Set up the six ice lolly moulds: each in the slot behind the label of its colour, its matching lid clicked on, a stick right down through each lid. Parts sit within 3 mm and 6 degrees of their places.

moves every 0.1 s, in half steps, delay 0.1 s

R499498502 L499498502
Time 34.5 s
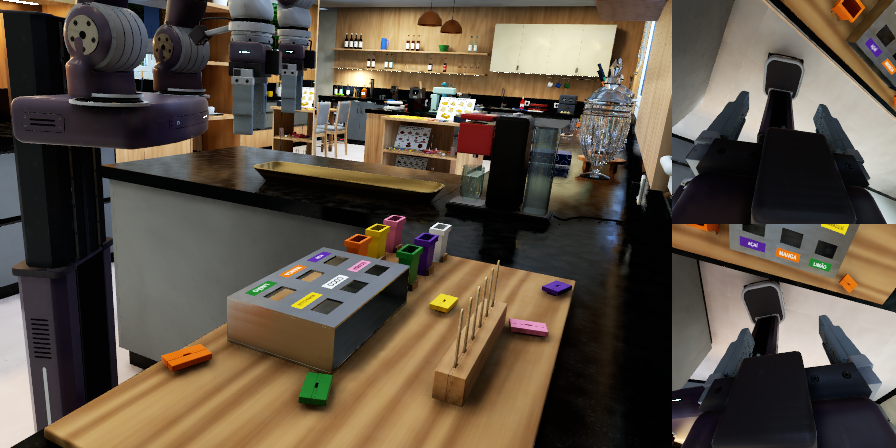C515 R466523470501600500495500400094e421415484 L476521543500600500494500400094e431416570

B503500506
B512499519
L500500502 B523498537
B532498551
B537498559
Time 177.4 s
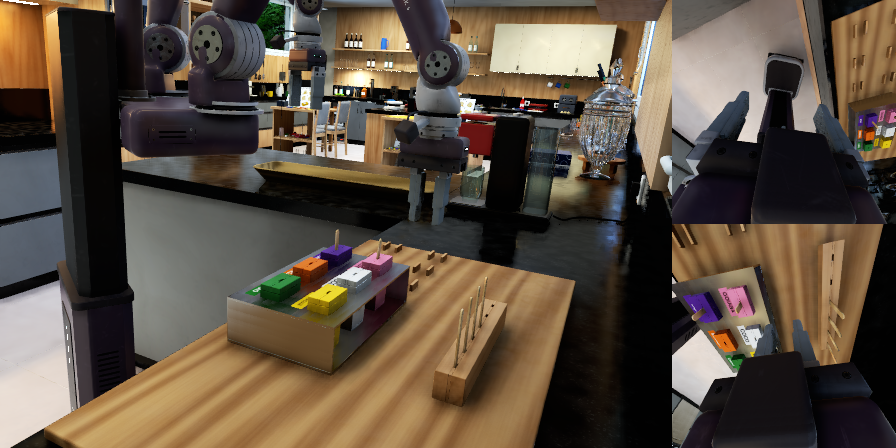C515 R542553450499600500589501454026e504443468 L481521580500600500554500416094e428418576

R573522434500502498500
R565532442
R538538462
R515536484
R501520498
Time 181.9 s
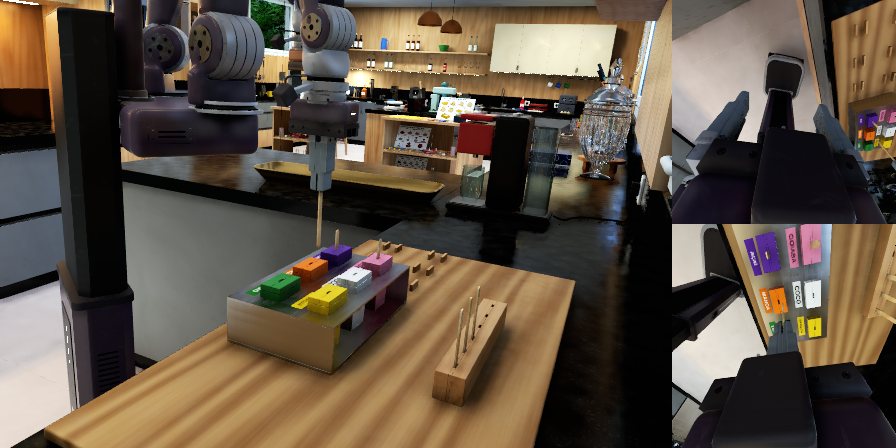C515 R494544457501600500589499454001e472424475 L481521580500600500554500416094e428418576

R494512501
R498506500
R499504502
R497502503
hold
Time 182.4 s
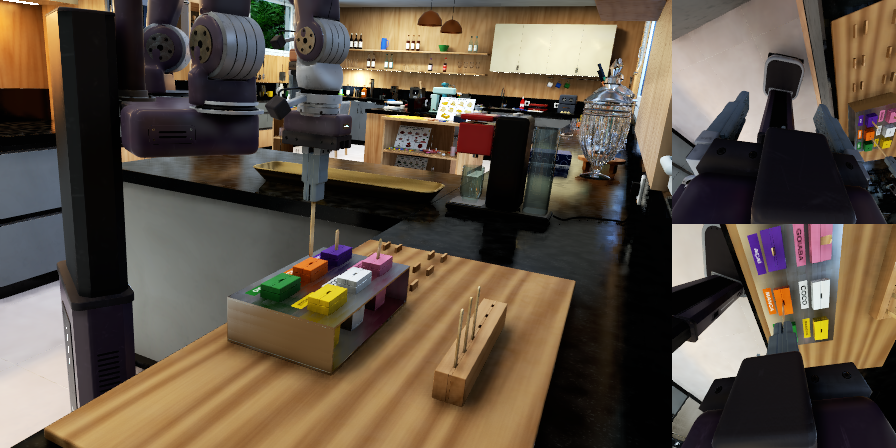C515 R494548457500600500589500454001e474426474 L481521580500600500554500416094e428418576

hold
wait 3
R500500502
hold
hold
R498498500
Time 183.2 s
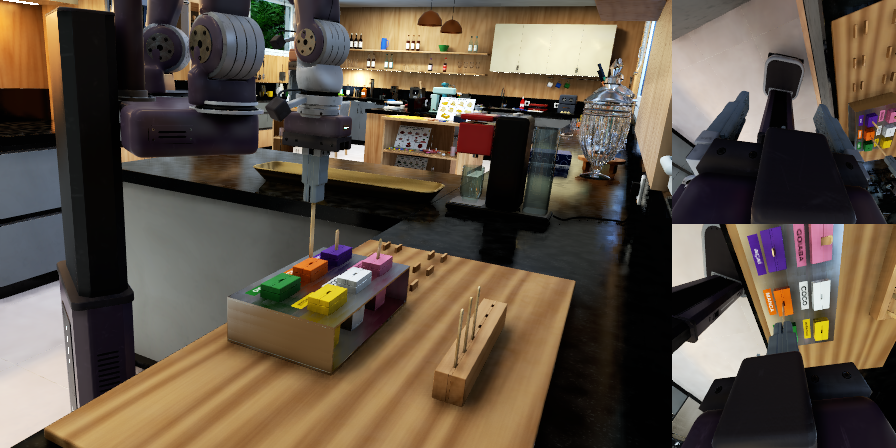C515 R494548457500600500589500454001e474426474 L481521580500600500554500416094e428418576

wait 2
R498500499
R499504496
R499506496
R498506499
R496510501
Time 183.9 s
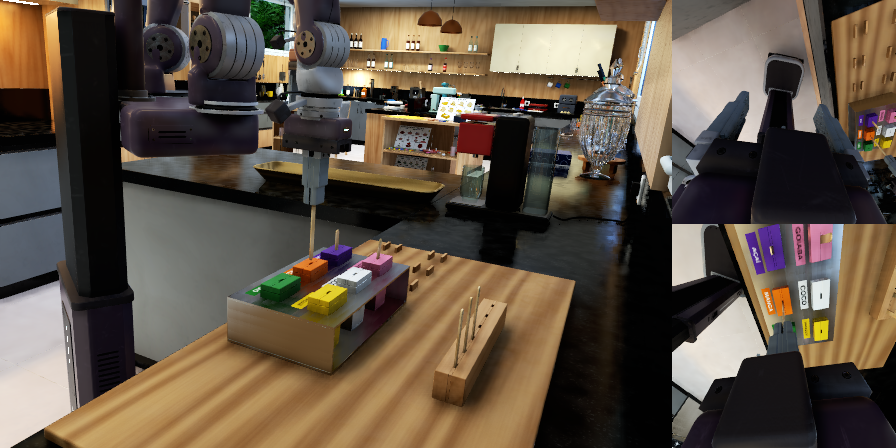C515 R494549456500600500589500454001e475427472 L481521580500600500554500416094e428418576

R497514503
R499510502
hold
hold
hold
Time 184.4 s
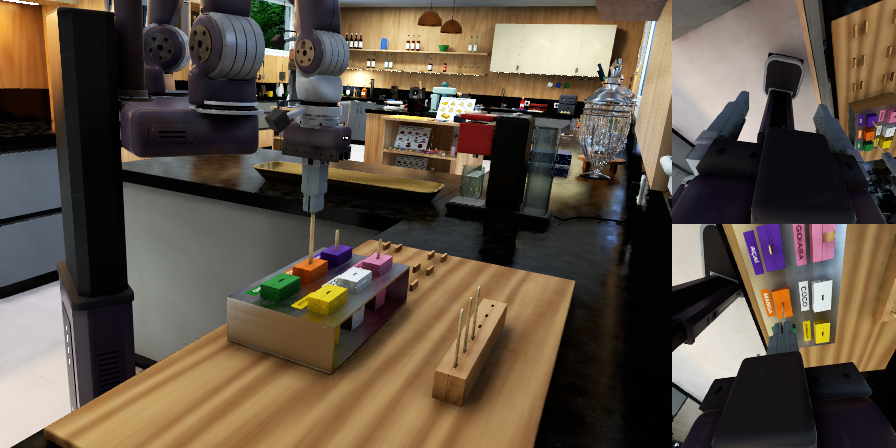C515 R494552456500600500589500454001e476428471 L481521580500600500554500416094e428418576

R499512502
R499526502
R499542502
R499554502
R497558505
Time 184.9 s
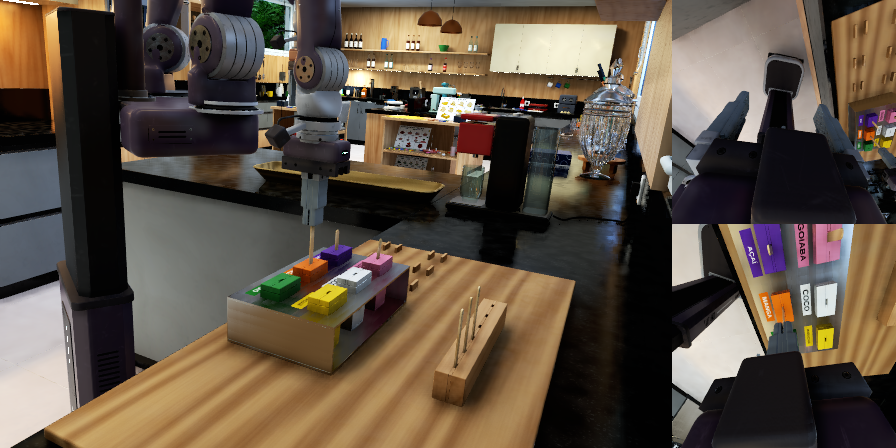C515 R494561456499600500589501454001e482435466 L481521580500600500554500416094e428418576

R497556505500498498500
R497544505e514542489 Le500498500
R497528503e503530497
R497512503e499514502 Le500500500
hold
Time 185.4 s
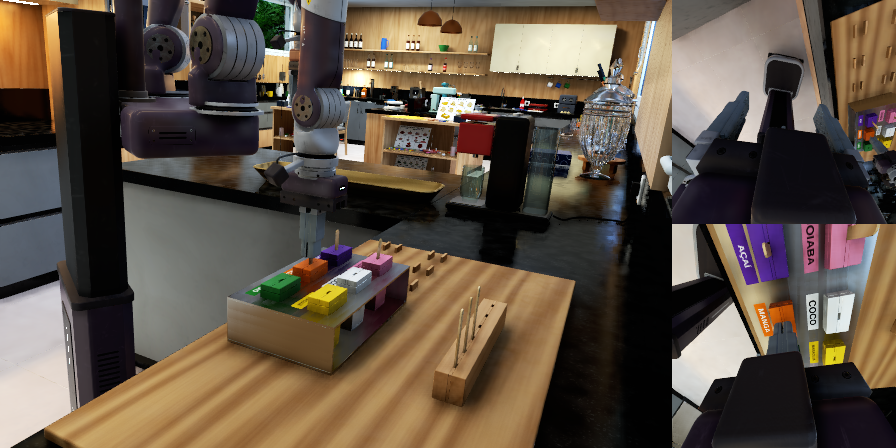C515 R494571457500600500589500454001e486445463 L481520580500600500554500416094e428418576

hold
hold
R499502502500500500525
hold
hold
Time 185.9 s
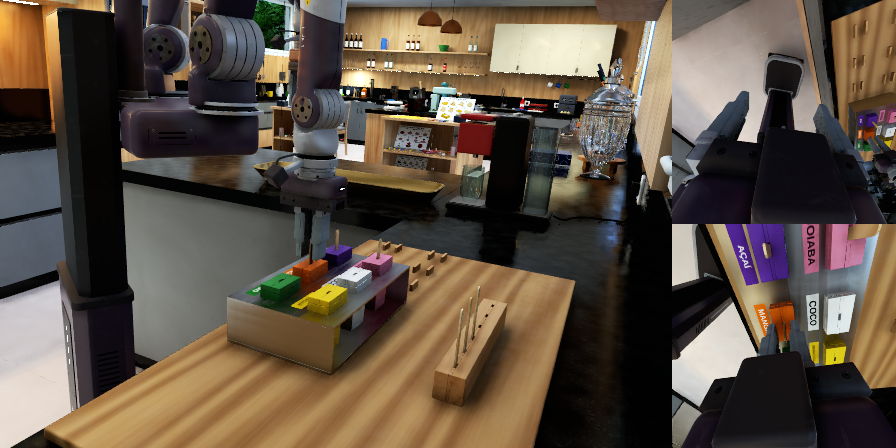C515 R494571457500600500589500454026e486445463 L481521580500600500554501416094e428418576

hold
R498494500
R498480500e500482500 Le500500502
R500462500e503462497 Le500502500
R509442494e513444493 Le500504500
R524430486
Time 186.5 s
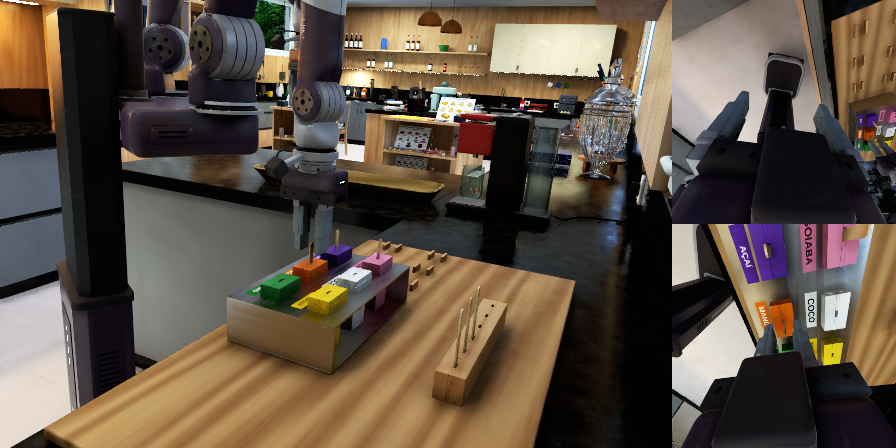C515 R494566457500600500589500454026e487437462 L481521580499600500554501416094e428419576

R547442475
R571458463
R586472453
R589482451
R591490450
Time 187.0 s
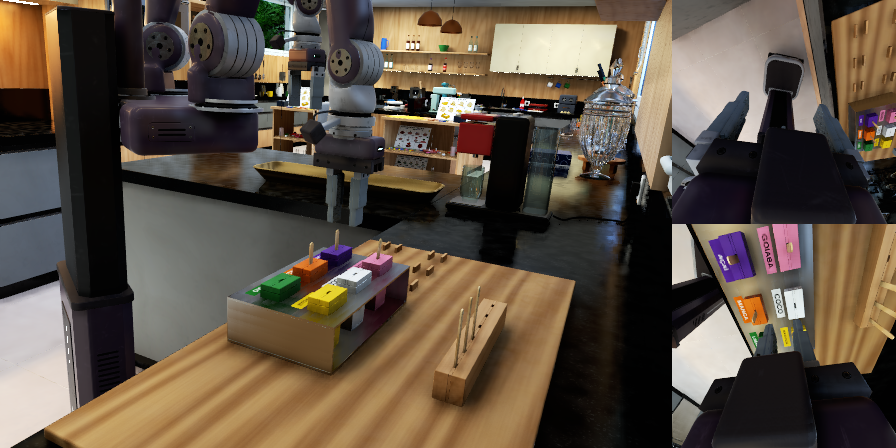C515 R511553447500600500589500454026e490433464 L481521580500600500554500416094e427419576

R592496452
R590500453
R587504451
R587508451
R588514453
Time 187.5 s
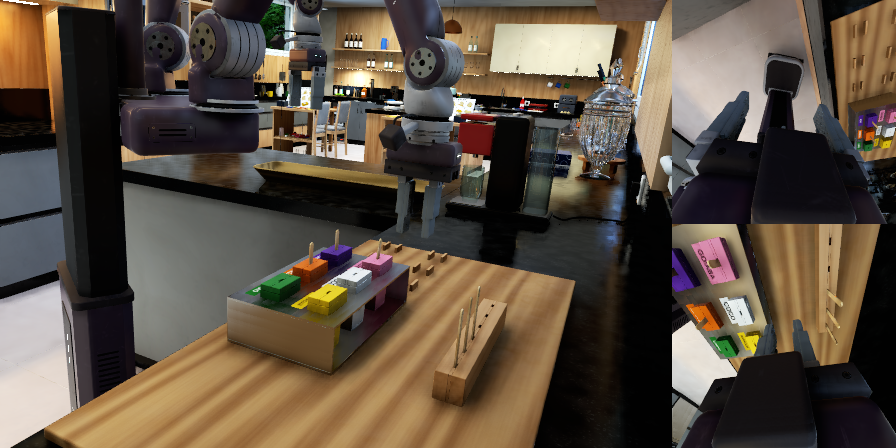C515 R539554433499600500589501455026e501444458 L481521580500600500554500416094e427419576

R582522454
R573530459
R547534475
R518534490
R500520498
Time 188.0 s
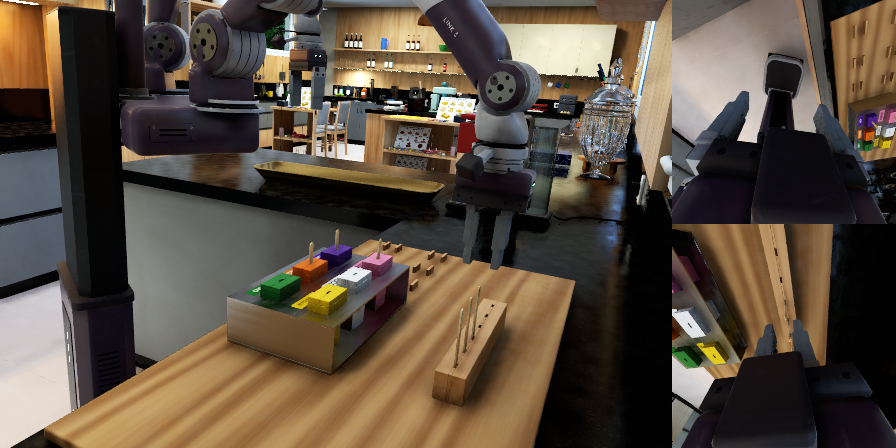C515 R555561425499600501589501454026e511459454 L481521580500600500554500416094e427419576

R494506501
hold
hold
hold
R496508501500502500500
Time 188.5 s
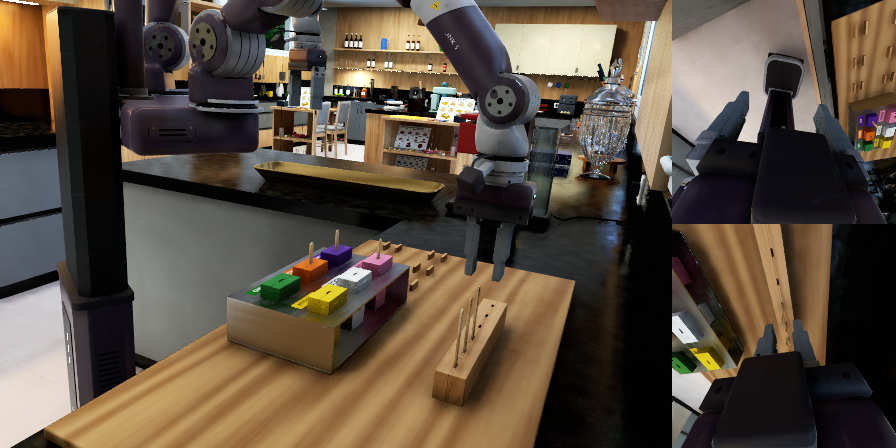C515 R554563425500600500589500454026e511460453 L481521580500600500554500416094e427419576

R493518504
R493530504
R494536501
R496534501
R496522501
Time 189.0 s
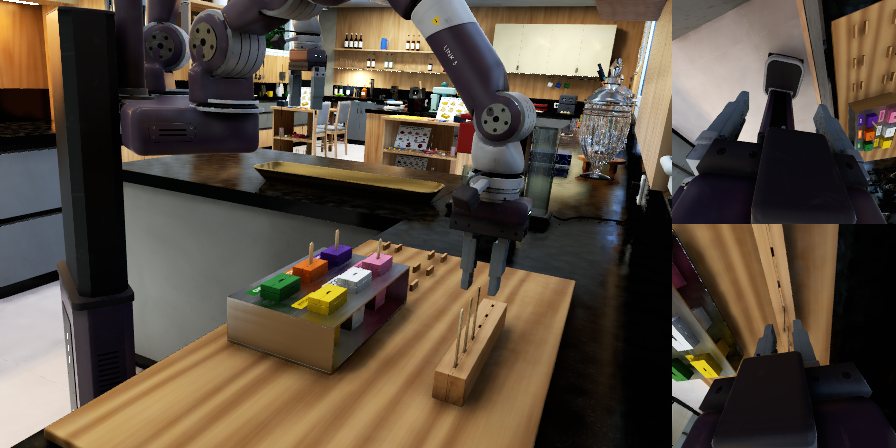C515 R554571425500600500589500454026e512465452 L481521580500600500554500416094e427419576

R496510501
hold
hold
hold
hold
R499498502500500500474
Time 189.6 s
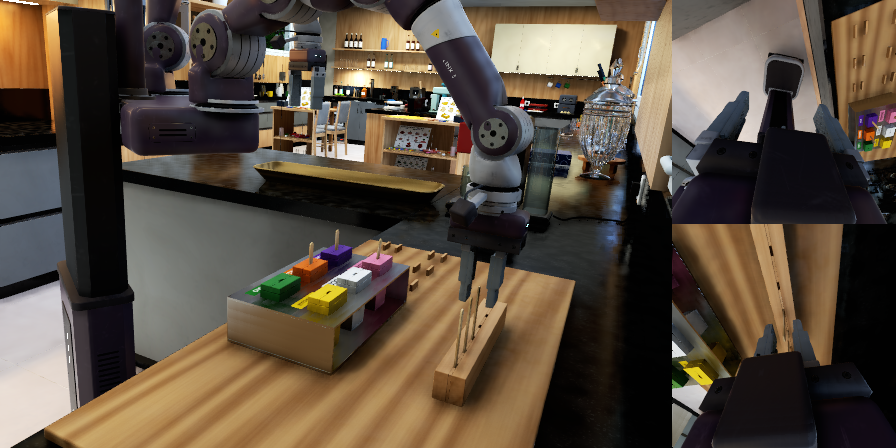C515 R554573425500600500589500454026e512466452 L481521580500600500554500416094e427419576

hold
hold
hold
R496488501
R496472501
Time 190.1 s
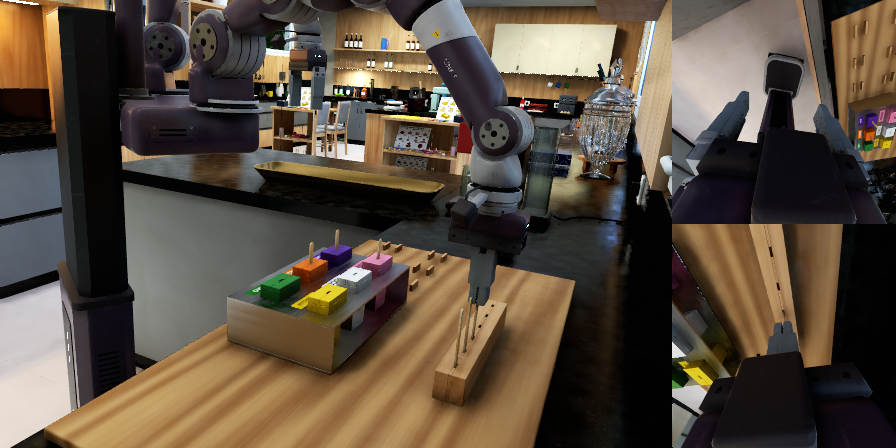C515 R554571425500600500589500454001e512466452 L481521580500600500554501416094e427419576

R498448500
R496424501
R487408507
R471408515
R451418526
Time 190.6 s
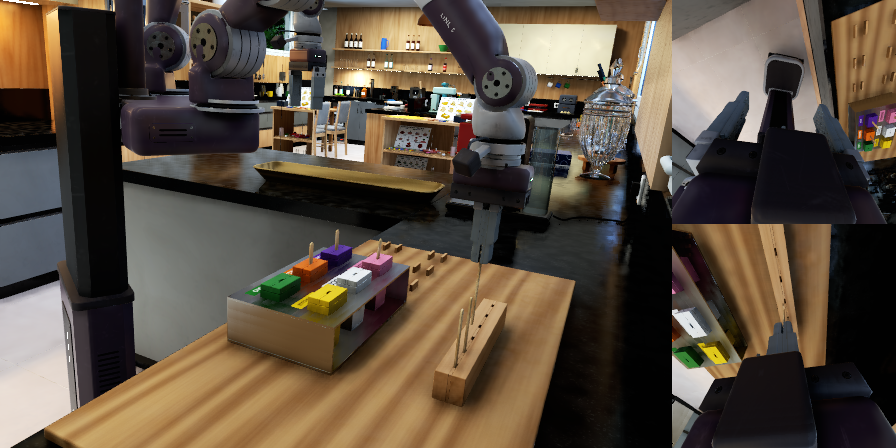C515 R551553426500600500589499454001e507451456 L481521580499600500554501416094e427419576

R430434537
R420450543
R412464547
R409476550
R407486550
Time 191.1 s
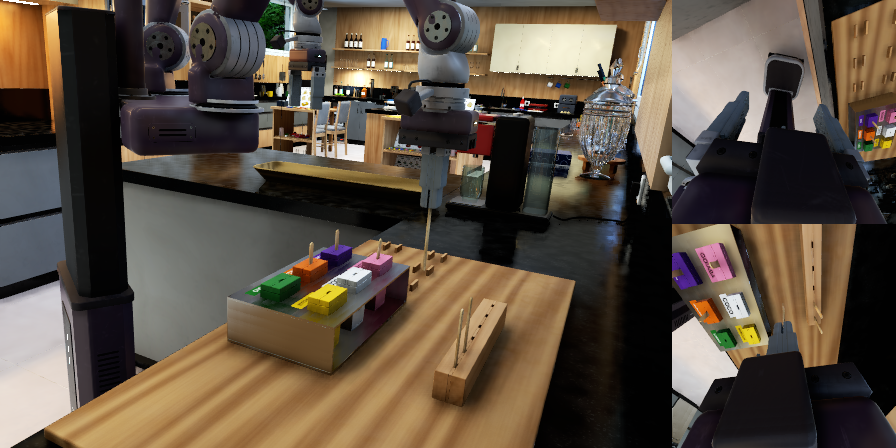C515 R531541437501600500589499454001e492432464 L481521580499600500554501416094e428419576

R409498550
R414510547
R432518536
R460526522
R482524510
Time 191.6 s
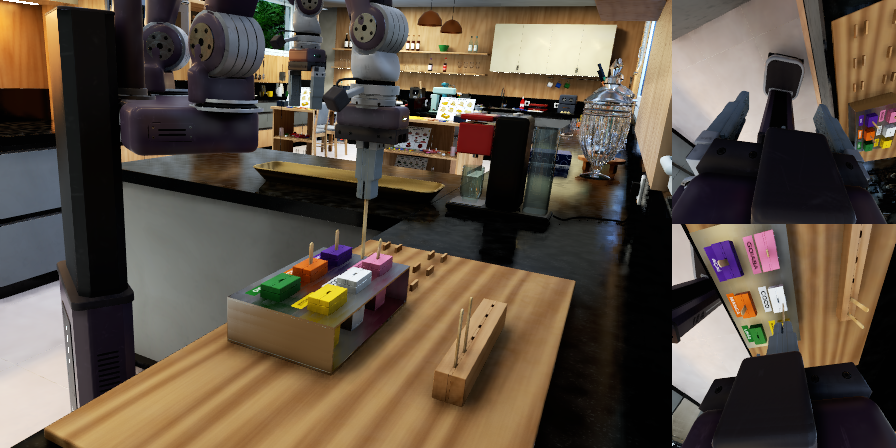C515 R512545447500600500589500454001e484427468 L481521580500600500554500416094e428419576

R493516504
R497510503
R497506503
R497502503
hold
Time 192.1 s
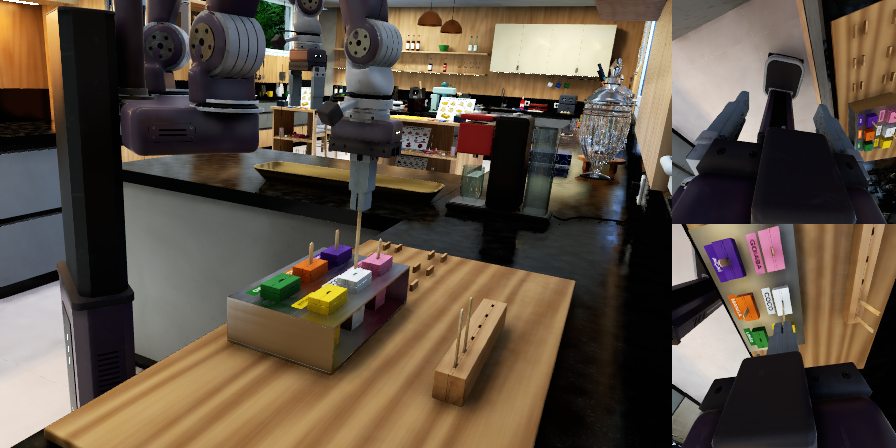C515 R512548447500600500589500454001e485429467 L481521580500600500554500416094e427419576

hold
hold
R498502500
R499504502
R499504502
R497506503
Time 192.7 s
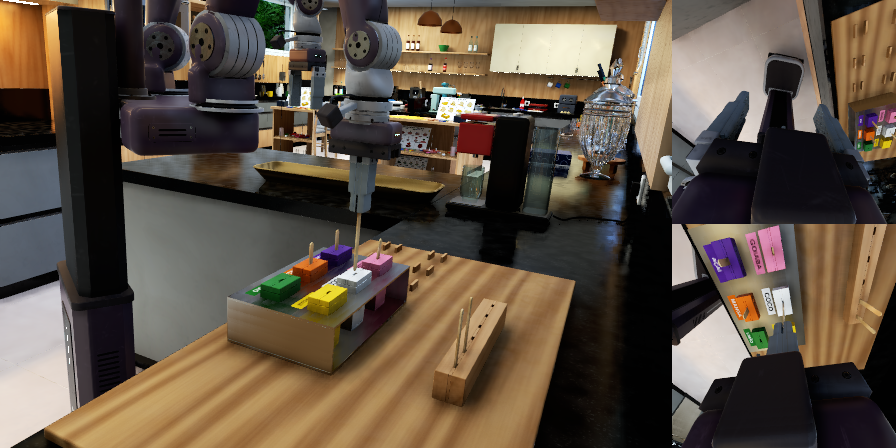C515 R512549447500600500589500454001e486430467 L481521580500600500554501416094e427419576

R496510501
R498514500
hold
R499502502
hold
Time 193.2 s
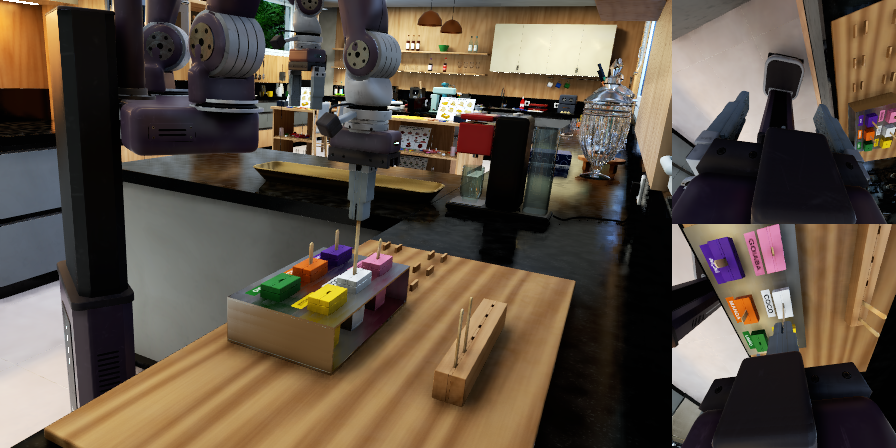C515 R512551447500600500589500454001e487431466 L481521580500600500554501416094e428419576

hold
R496510501
R496526501
R497542503
R497554503
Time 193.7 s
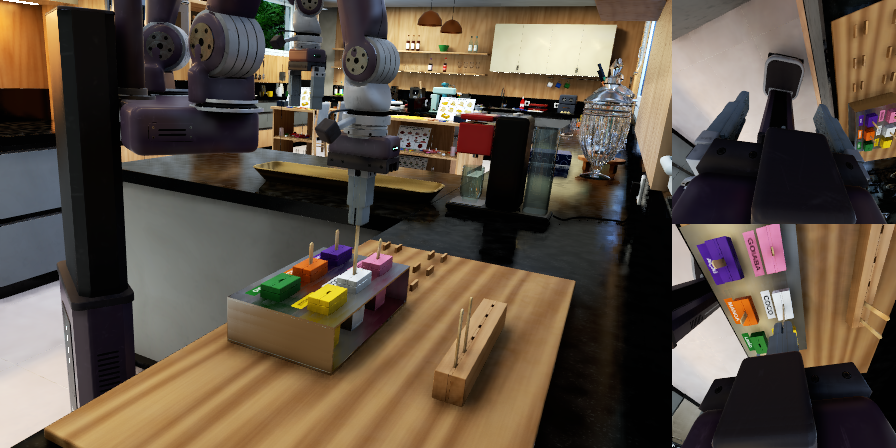C515 R511555447500600500589500454001e490435463 L481521580500600500554500416094e428419576

R497558503
R497554503
R495542503
R495530503
R495514503
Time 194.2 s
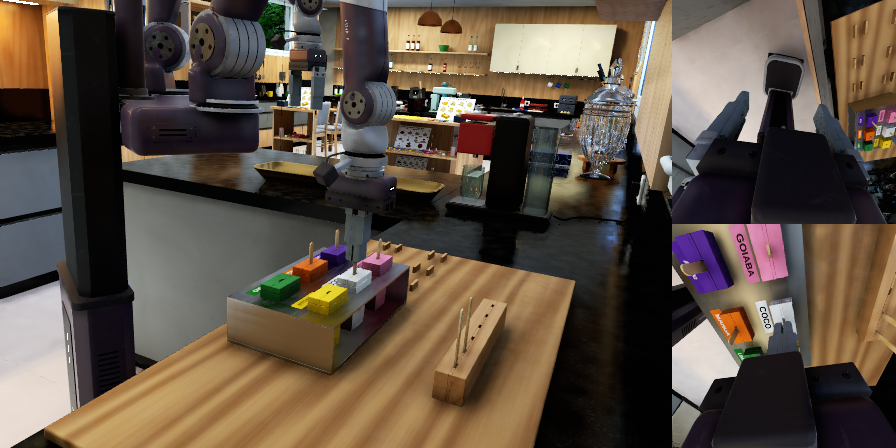C515 R511570448500600500589500454001e497446458 L481521580500600500554500416094e427419576

R497502503
hold
hold
R497502503500500500525
hold
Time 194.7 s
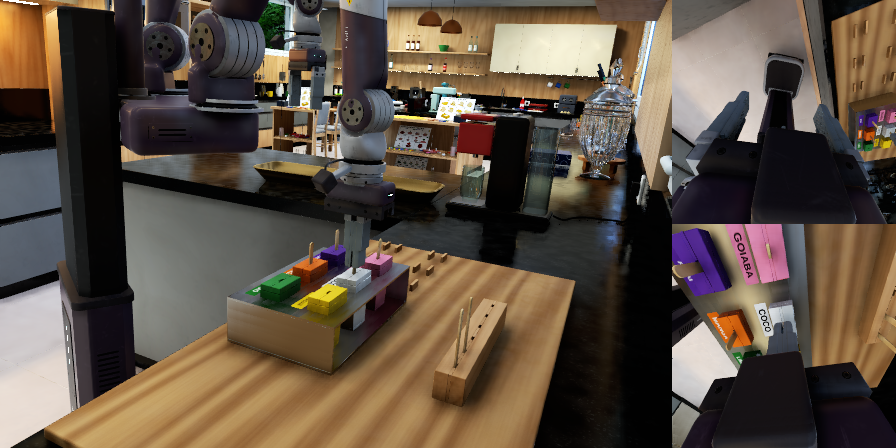C515 R511570448500600500589500454004e497446458 L481521580500600500554500416094e428419576

hold
hold
R498494500
R498478500
R500458498
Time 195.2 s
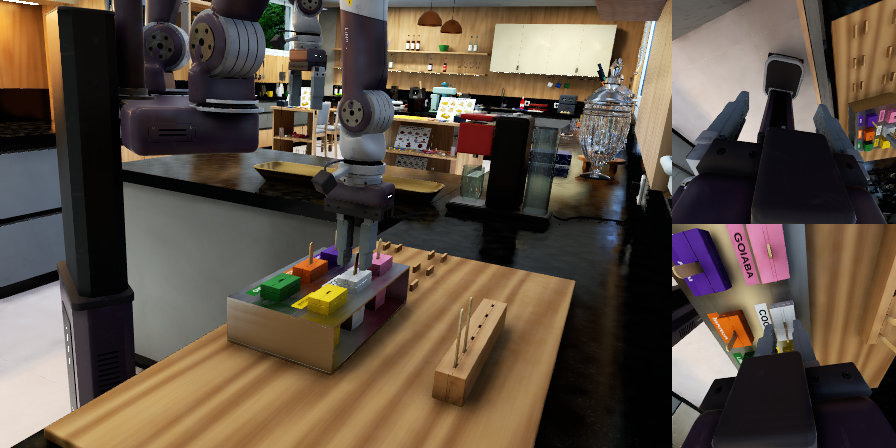C515 R511568448500600500589500454026e496445459 L481521580500600500554501416094e427419576

R512436489
R526424478
R548436458
R568456439
R578478429
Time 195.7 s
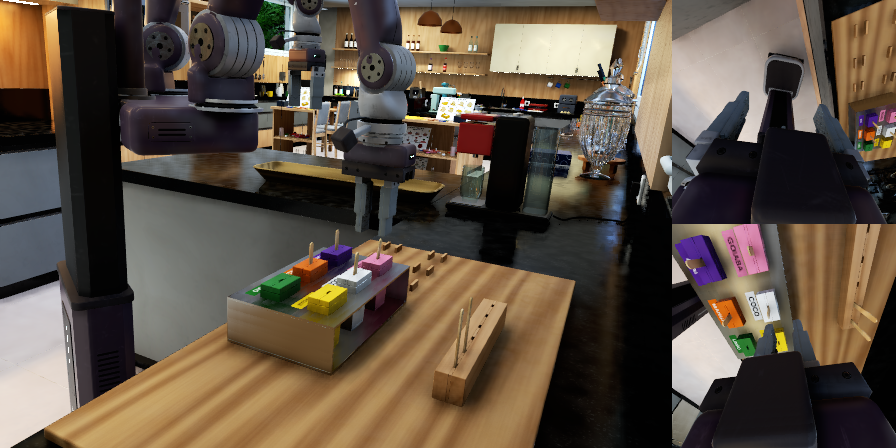C515 R521553439500600500589500454026e493437461 L481521580500600500554500416094e428419576

R582492428
R582504428
R578512431
R573522434
R565532442
